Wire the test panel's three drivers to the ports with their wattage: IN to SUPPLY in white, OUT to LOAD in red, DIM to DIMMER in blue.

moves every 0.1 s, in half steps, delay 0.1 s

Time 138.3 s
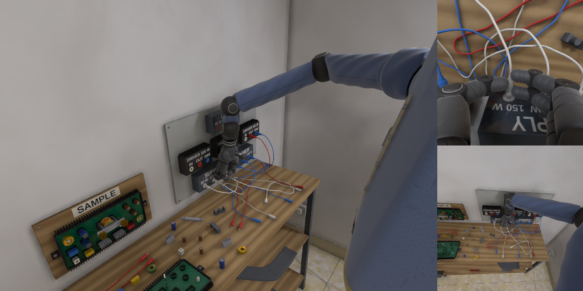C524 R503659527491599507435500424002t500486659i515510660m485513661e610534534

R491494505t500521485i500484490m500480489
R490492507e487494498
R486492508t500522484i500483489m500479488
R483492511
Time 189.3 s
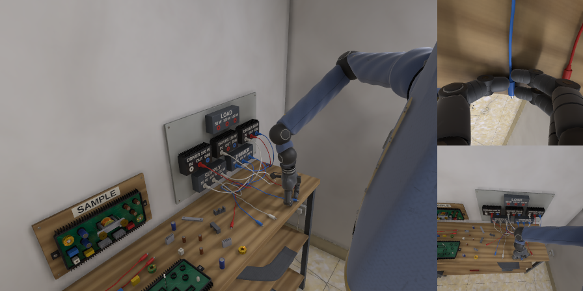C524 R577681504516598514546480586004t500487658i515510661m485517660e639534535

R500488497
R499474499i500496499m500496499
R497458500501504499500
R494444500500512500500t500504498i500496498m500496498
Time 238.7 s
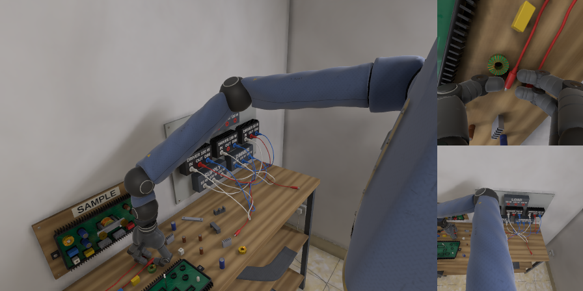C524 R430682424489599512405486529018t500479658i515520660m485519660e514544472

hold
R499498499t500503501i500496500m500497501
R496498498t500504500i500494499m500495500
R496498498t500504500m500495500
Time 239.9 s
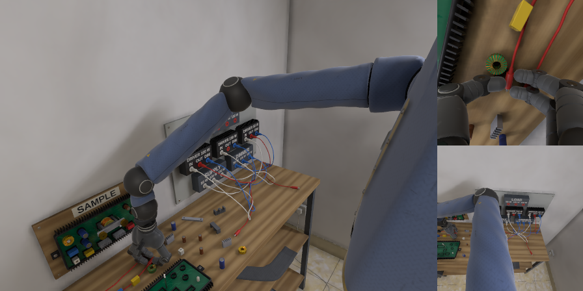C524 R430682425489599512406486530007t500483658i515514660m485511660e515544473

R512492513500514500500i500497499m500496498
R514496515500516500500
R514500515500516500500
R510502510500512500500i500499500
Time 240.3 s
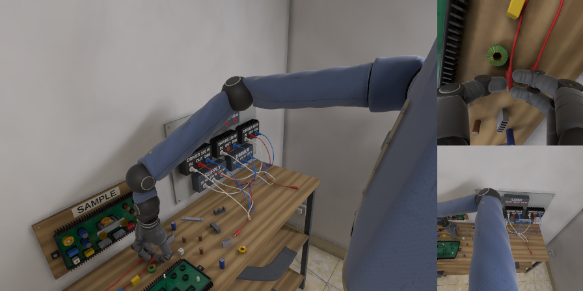C524 R433681428490599513409486540006t500484658i515513659m485512660e517545476

R507504505501508499500
R503502500
hold
Rt500504498m500495497
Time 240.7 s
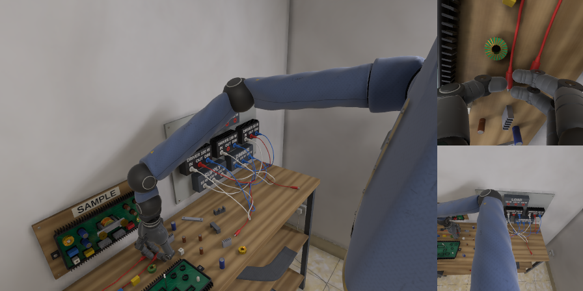C524 R434681430491599513411486544006t500484658i515513659m485512660e517546476

Ri500498499m500494497
Rt500503499m500496498
Rt500501500i500499500m500498500
Rt500499500i500501500m500501500
Rt500498500i500503500m500502500
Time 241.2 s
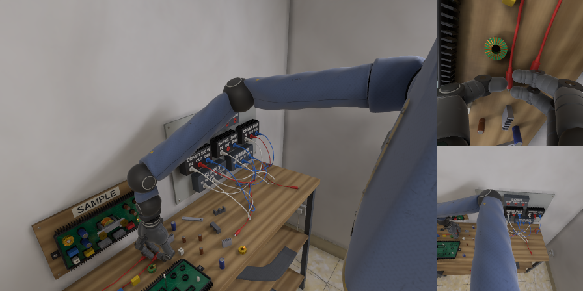C524 R434681430491599513411486544006t500484658i515513659m485512660e517546476

Rt500496500i500504501m500504500
Rt500496500i500504500m500504500
Rt500498500i500503500m500505500
Ri500502500
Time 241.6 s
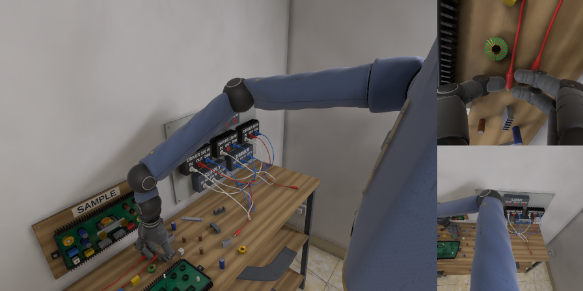C524 R434682430492599513411486544013t500480658i515516659m485515660e517546476

hold
R500496494
R497494491
R495494486
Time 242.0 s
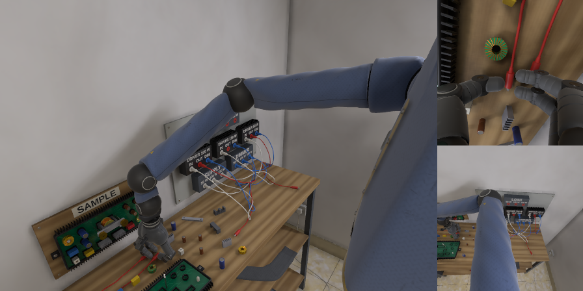C524 R434681429491599513411486544016t500480658i515518659m485518660e517546475

R494496484
R494500484e493504487
R495500488e492500488
R497500491
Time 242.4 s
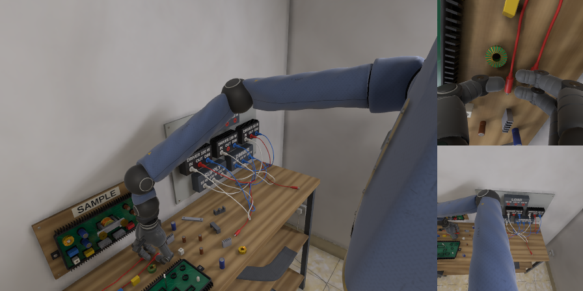C524 R432681427492599513411486544016t500480658i515518659m485518660e515546473

R500502494
hold
R501500499
hold
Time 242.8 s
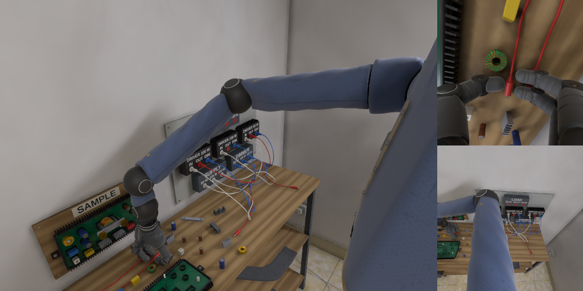C524 R432682426492599514411486544016t500480658i515518659m485518660e515546472

hold
R500496497t500505501i500497501m500495500
R502494496t500506501i500496501
Rt500505500i500495500m500494499
Rt500504500i500495500m500494500
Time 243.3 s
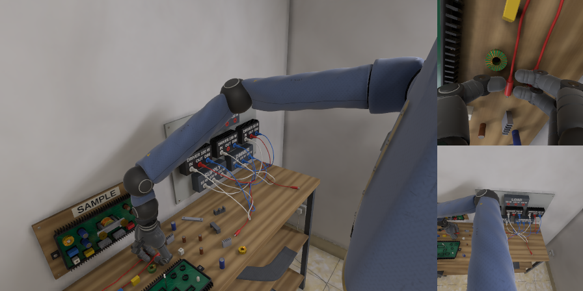C524 R432681426492599514411486544008t500484659i515515660m485514660e515545473

R501498499t500504500i500495500m500495500
Rt500499500i500495500m500500499
Ri500495500
Rt500505497i500496498m500494497
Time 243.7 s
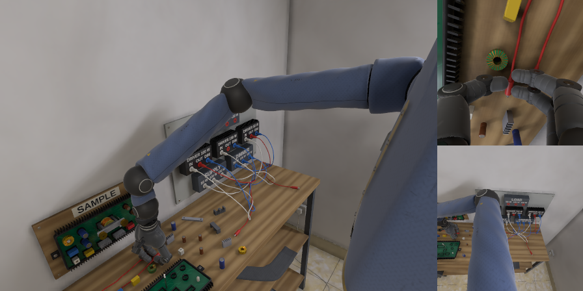C524 R432681426491599514411486544004t500485660i515510661m485513661e515545473

R500492497t500514492i500491494m500488495
R500484497501500501500t500521486i500486490m500482491
R503476494503500503500t500523484i500483488m500479488
R506470492506498503500
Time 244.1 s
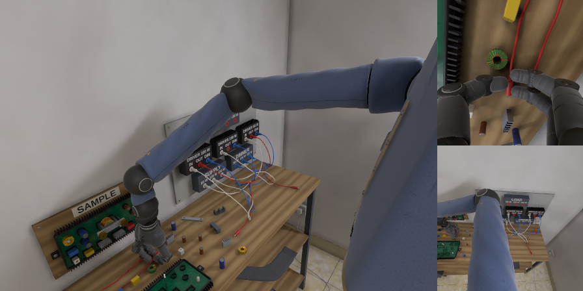C524 R432679426491599514412485544003t500486660i515509661m485513661e515544473

R506466492508498503500t500523483
R503468494510500502500m500478487
R503480494506500500500
hold
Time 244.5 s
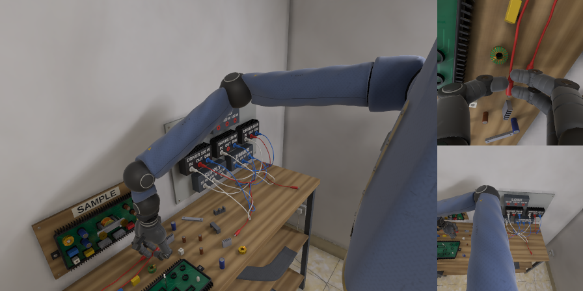C524 R433674425489598519411481543003t500486660i515509661m485513661e514540473

hold
hold
R500490497
R502478496e497486497
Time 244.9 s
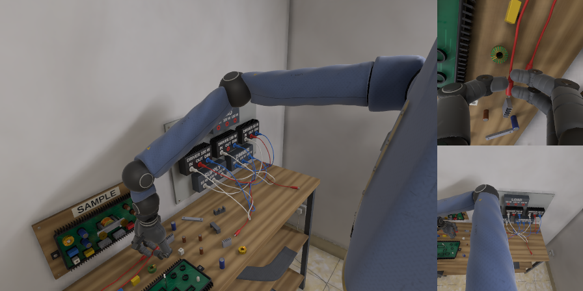C524 R433673425489597519411481543003t500486660i515509661m485513661e514540473

R502448496501500501500e499466501
R502416496e504450510
R504388496501500501500e505432512
R503370497503500500500e508416509
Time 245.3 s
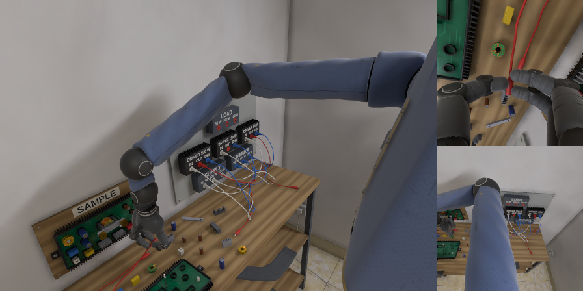C524 R434656425487597520412480542003t500486660i515509661m485513661e515528475

R500358497503498500500e510412507
R499358496e512418508
R496354498503498500500e511412500
R494362500504496502500e513416496
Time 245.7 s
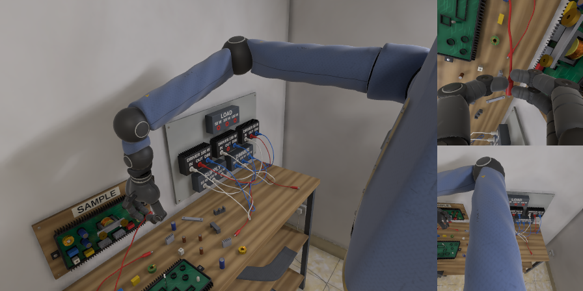C524 R433630425486597521411478541003t500486660i515509661m485513661e517513477

R484356506506494503500e514412492
R478356512508490503500e515410486
R474358516513482505500e518408484
R471358516517476506500
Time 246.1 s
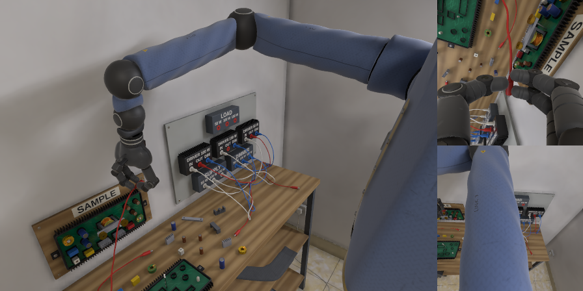C524 R429596428480595526409473531003t500486660i515509661m485513661e522488475

R472360517522468507500
R474360516527462505500
R475360512530458503500e529410473
R480360508533454500500e532408470
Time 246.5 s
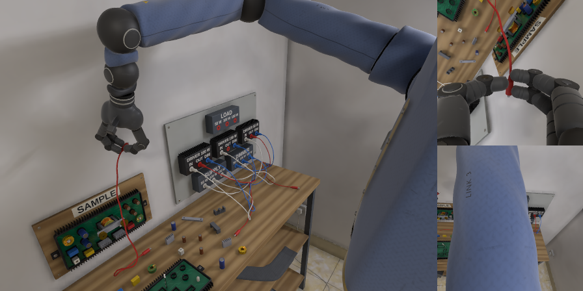C524 R423565433468588535406467500003t500486660i515509661m485513661e529468470

R483360502533452497500e536412472
R486360499534450496500e538418473
R489360500534450493500e539424472
R490360498533454489500e541430470
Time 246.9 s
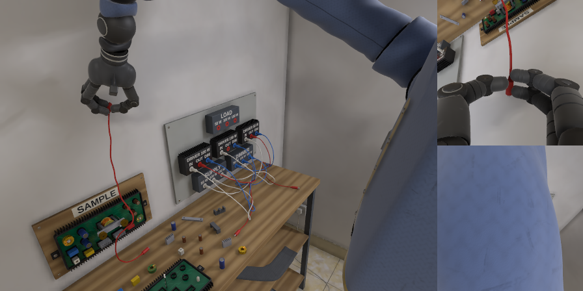C524 R419539434458581541411473462003t500486660i515509661m485513661e535453466

R493360495529456487500e539434469
R497362491525460485500e538438470
R505368493519468485500e538444473
R513376493513476488500e539446472
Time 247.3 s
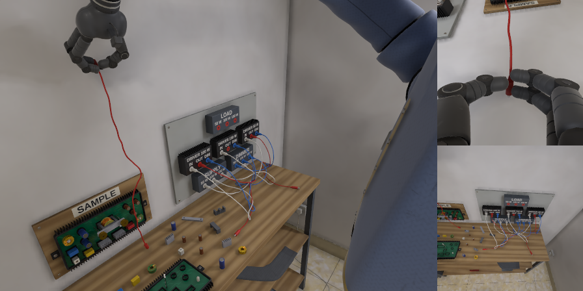C524 R418509434452577542427492432003t500486660i515509661m485513661e545437459

R524394499510484493500e557432464
R537412504507490496500e574418453
R552434506e584422461
R566454510e589432472
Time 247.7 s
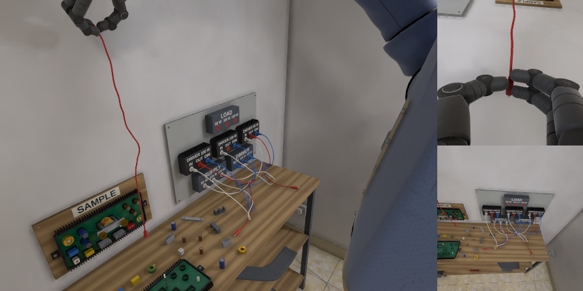C524 R424488434452577542435500424003t500486660i515509661m485513661e558422451

R580476516e592450496
R594490522e590470526
R608496525e590484550
R616498528e595492559
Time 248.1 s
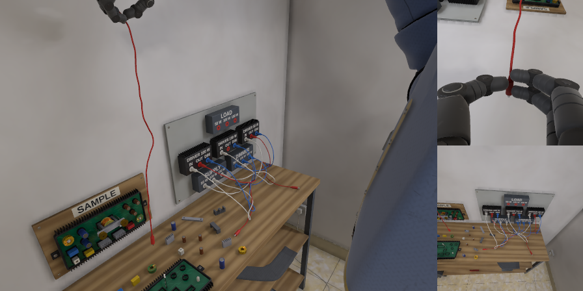C524 R443484439451576542435500424003t500486660i515509661m485513661e579410449

R628500532e605496563
R635498533e614502564
R636496535e618508563
R636498541e621516560
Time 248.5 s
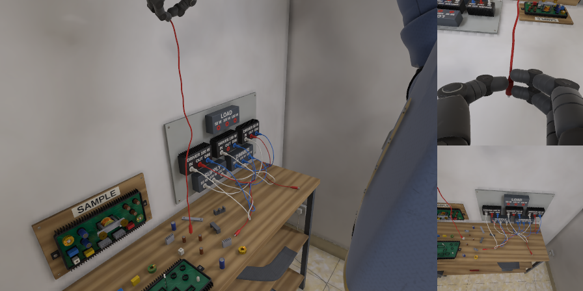C524 R470484447451576542435499424003t500486660i515509661m485513661e603408462

R629498545e619522558
R623498547e618530557
R613498545e613534551
R606498544e607538545
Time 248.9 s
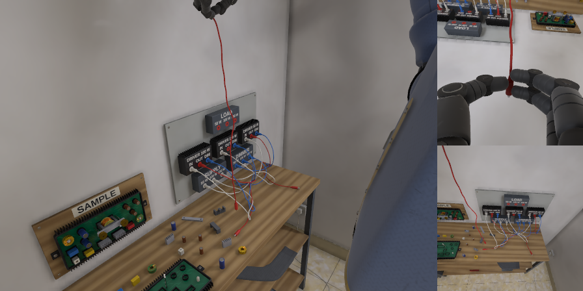C524 R501484458450576541435499424003t500486660i515509661m485513661e636414476

R593500539e595540540
R581504537e582540536
R567510531e568538532
R556514525e557538529
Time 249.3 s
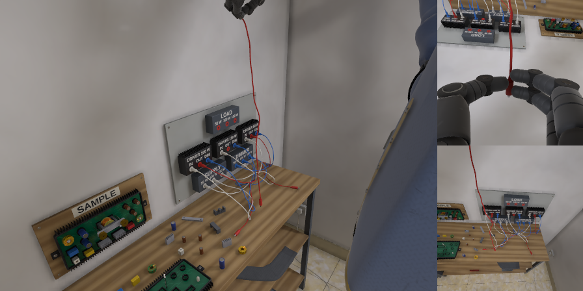C524 R519485467451577541435499424003t500486660i515509661m485513661e654422483

R543520517e546534526
R533522513
R522520507
R514518503
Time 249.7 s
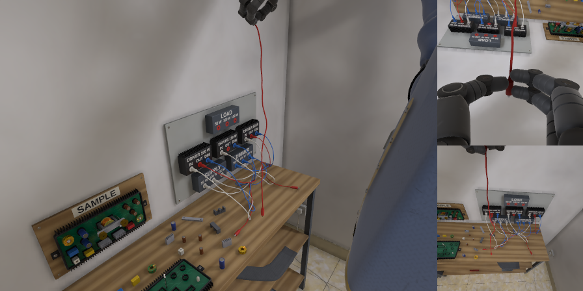C524 R527490471451577542435500424003t500486660i515509661m485513661e661427487

R507512499
R503506497
hold
hold
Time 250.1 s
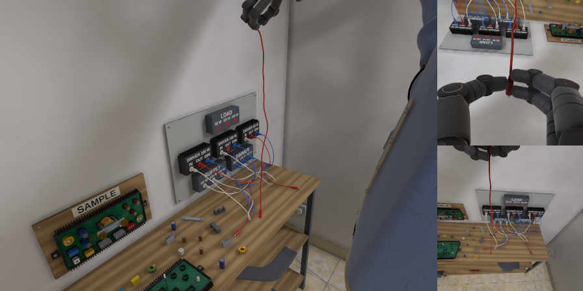C524 R528493471452577542435500424003t500486660i515509661m485513661e662428489

hold
hold
hold
R499496493
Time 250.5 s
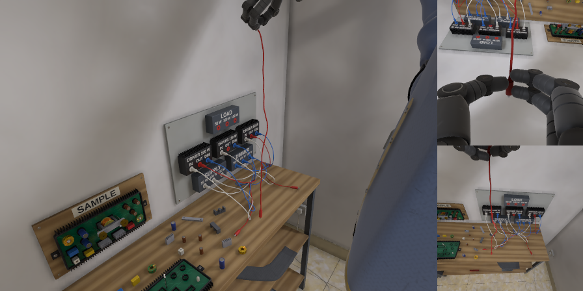C524 R528493471452577542435500424003t500486660i515509661m485513661e662428489

R500496492
hold
hold
hold
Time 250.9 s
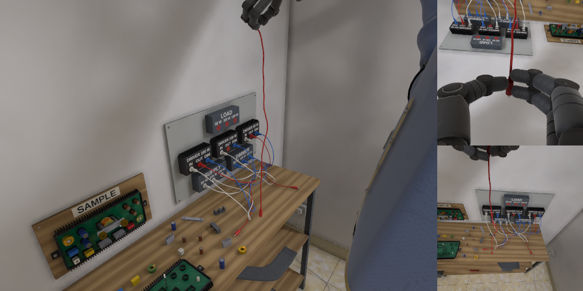C524 R528492471452577542435500424003t500486660i515509661m485513661e662428488

hold
hold
hold
hold
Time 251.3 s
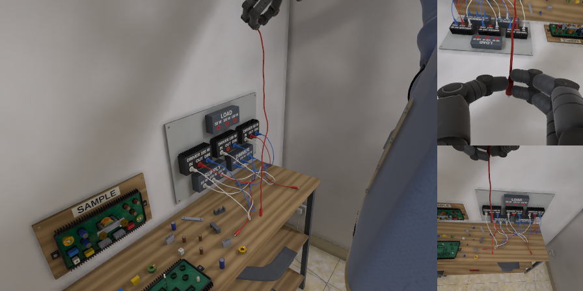C524 R528492471452577542435500424003t500486660i515509661m485513661e662428488

hold
hold
hold
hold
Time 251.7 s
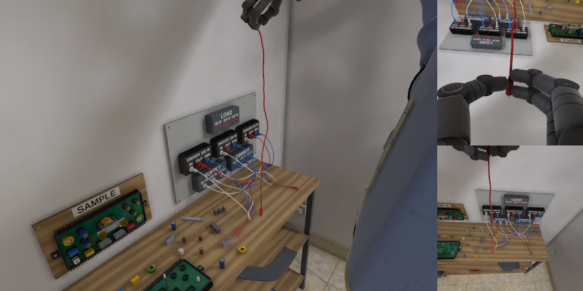C524 R528492471452577542435500424003t500486660i515509661m485513661e662428488

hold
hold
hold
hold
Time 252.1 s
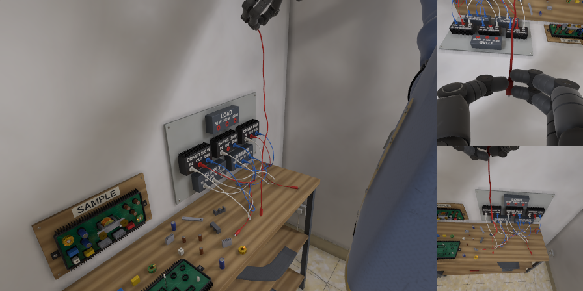C524 R528492471452577542435500424003t500486660i515509661m485513661e662428488

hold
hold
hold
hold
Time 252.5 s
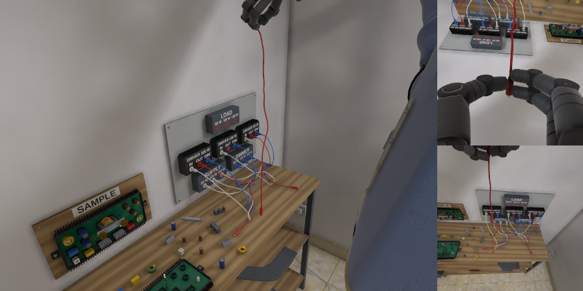C524 R528492471452577542435500424003t500486660i515509661m485513661e662428488

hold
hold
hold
R500512497
R501526499
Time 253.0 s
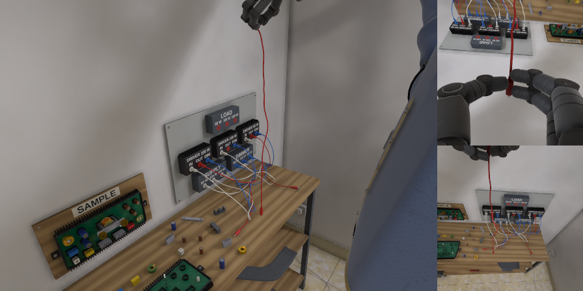C524 R528493471452577542435500424003t500486660i515509661m485513661e661428489

R504544504e508522520
R509556513e512530527
R522568526e521550540
R533578538499500499500e533566551
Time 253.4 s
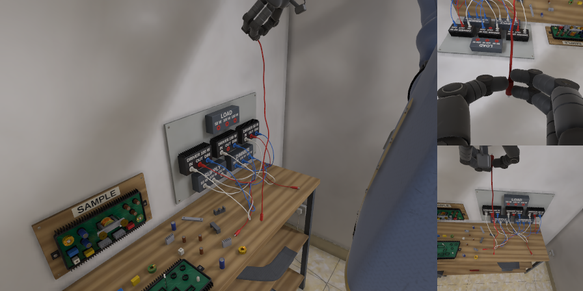C524 R529504474452577542435500424003t500486660i515509661m485513661e663434494

R545582554497500497500e550584557
R554580564496500496500e562598558
R557578567495500494500e567608555
R555576569495500491500e566610548
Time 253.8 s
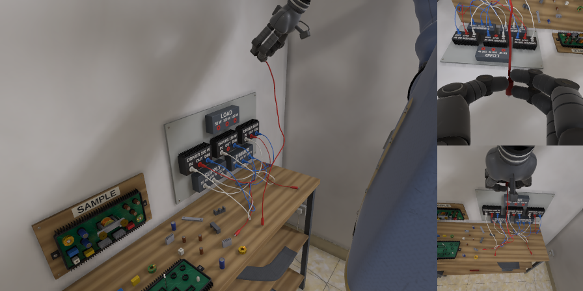C524 R538520485453579540435500424003t500486660i515509661m485513661e671447502

R553578569493500490500e561608539
R548580570492502488500e557606535
R544580571491502487500e546598529
R538584574489502485500e539592524
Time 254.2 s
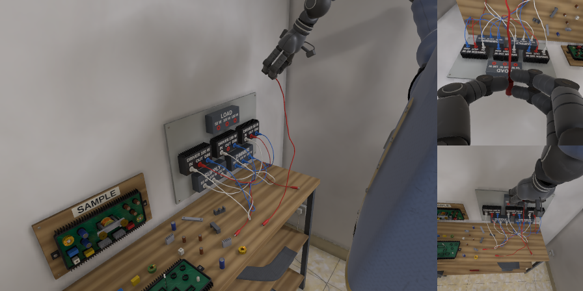C524 R550537500458584535435499424003t500486660i515509661m485513661e683469511

R530586573488500484500e525580521
R523590572487500483500e511562517
R507594567488502481500e488536519
R489598559488502481500e464518523
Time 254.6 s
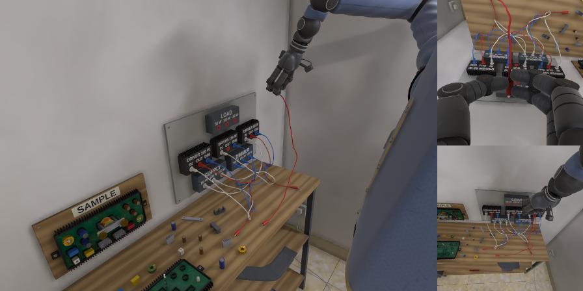C524 R557560519470592525435499424003t500486660i515509661m485513661e686485517

R471600546487502483500e438500525
R458602534487500483500e420492528
R445602521488500484500e403490530
R439604508489500485500e391498530
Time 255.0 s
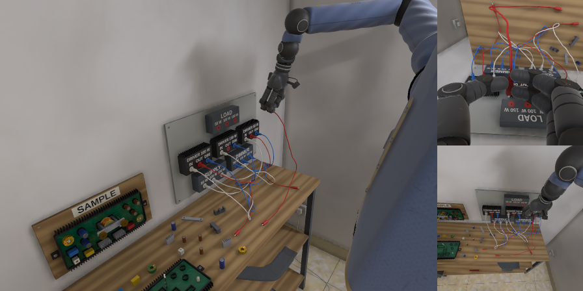C524 R552580528481597516434500425003t500486660i515509661m485513661e674484521

R436602499492500491500e393506526
R435600492495500494500e396514523
R432596489497500497500e397522522
R428594490499500499500e399534520
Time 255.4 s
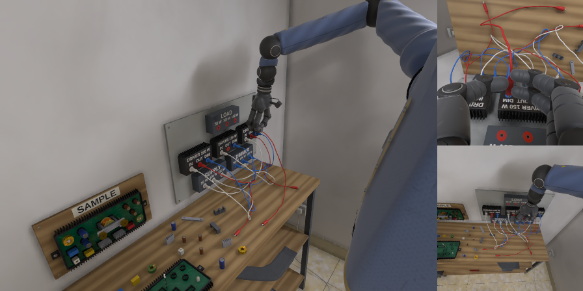C524 R538606529491599508434500425003t500486660i515509661m485513661e644484528

R426584500e405534515
R426570511
R434548517e441550513
R445532521e463566516
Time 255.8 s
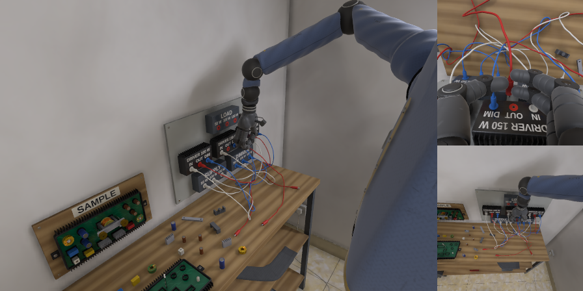C524 R525623530493599507434501425003t500486660i515509661m485513661e628489530

R461518520e480562513
R471508513e486540508
R484500504
hold
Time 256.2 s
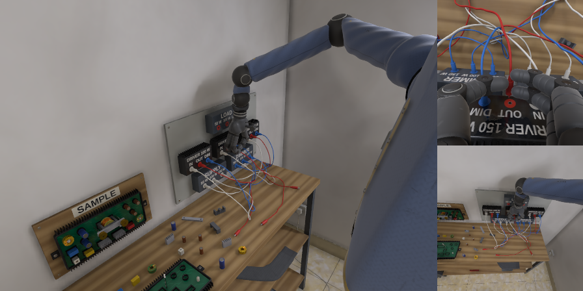C524 R516629536492599507434500425003t500486660i515509661m485513661e622500532

R499496496
hold
hold
hold
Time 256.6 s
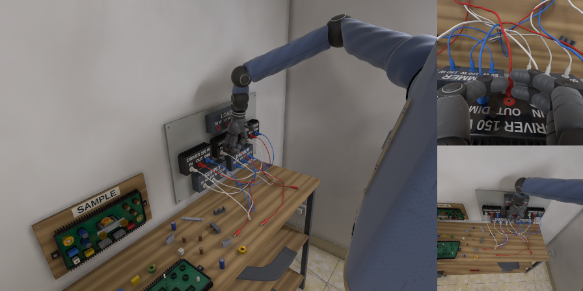C524 R515628536491599508434500425003t500486660i515509661m485513661e622500532

hold
R500496497
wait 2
R499498499
R497498500
R494496500
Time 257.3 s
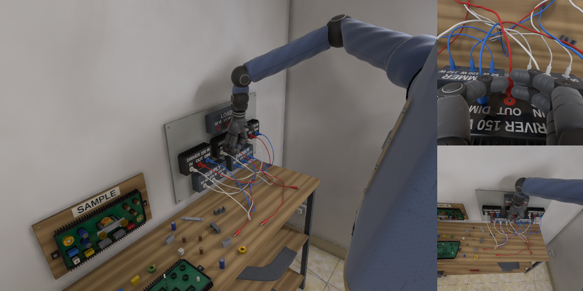C524 R515629536491599508434500425003t500486660i515509661m485513661e622500532

R493496501
R491496503
R491496503
R493496504
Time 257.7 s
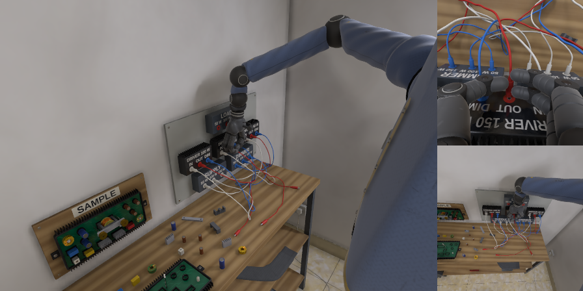C524 R513629537491599508434500425003t500486660i515509661m485513661e620500532

R493496504
R491496505
R490496507
R490496507
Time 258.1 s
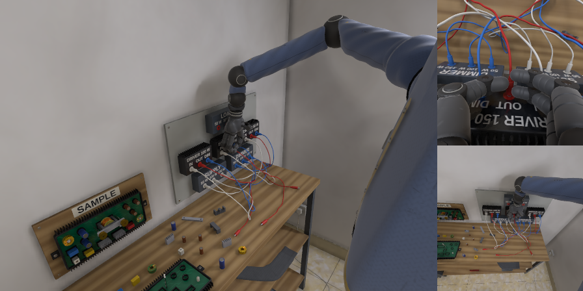C524 R512629538492599508434500425002t500486660i515509661m485513662e619501532

R488496508
R487496509
R488494508
R484496512
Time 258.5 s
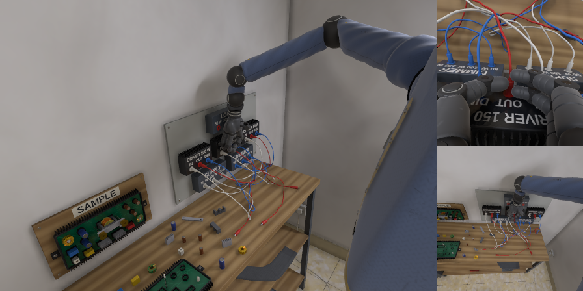C524 R511629539492599507434500425002t500486660i515509661m485514662e617501532

R481496515
R481494515
R499498499
R499496499
